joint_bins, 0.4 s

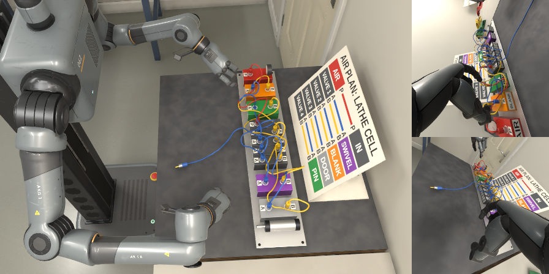R joints -10 49 11 98 -97 75 117, 438 -345 121, 0 1 -100, 57 82 1, 39, tips 17 8 115, 27 84 117, 6 44 75, -13 40 66. L joints -5 22 -4 118 -139 54 112, 526 140 153, 62 15 -77, -39 91 -13, 41, tips 17 -7 117, 27 -86 120, 6 -43 75, -13 -40 66. Torso joints 722. Base. Camera 452 -737 1137, -2 54 -84, 100 -3 -5

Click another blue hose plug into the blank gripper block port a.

128 128 128 128 128 128 128 106 128 128 128 128 128 128 128 128 128 128 128 128 153 138 114 119 113 149 116 182 129 141 128 129 116 129 128 128 128 128 128 128 128 128 128 128
